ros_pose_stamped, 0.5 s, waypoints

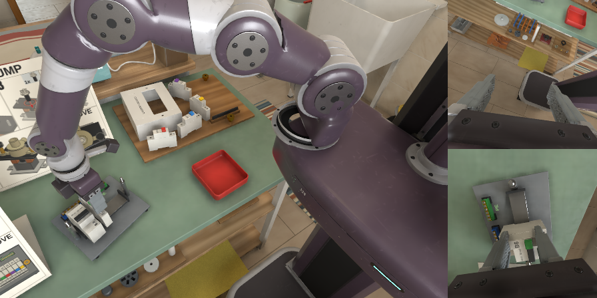R 457 -415 889, -2 1 -100, -33 95 1, 44. L 314 208 1030, 9 -63 -77, -98 -20 6, 94. Base. Camera 430 30 1489, -41 -52 -75, -82 57 5
right_pose: {position: {x: 0.4568, y: -0.4148, z: 0.8893}, orientation: {x: 0.166, y: -0.986, z: -0.006, w: 0.007}}
right_gripper: {position: 0.0442}
left_pose: {position: {x: 0.3145, y: 0.2083, z: 1.0299}, orientation: {x: 0.736, y: -0.587, z: 0.244, w: 0.233}}
left_gripper: {position: 0.0940}
base: {forward: 0.0000, left: 0.0000, turn_left: 0.000}

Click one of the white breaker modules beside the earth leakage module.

right_pose: {position: {x: 0.4628, y: -0.4121, z: 0.8849}, orientation: {x: 0.165, y: -0.986, z: 0.001, w: 0.005}}
right_gripper: {position: 0.0343}
left_pose: {position: {x: 0.3145, y: 0.2082, z: 1.0299}, orientation: {x: 0.736, y: -0.587, z: 0.244, w: 0.233}}
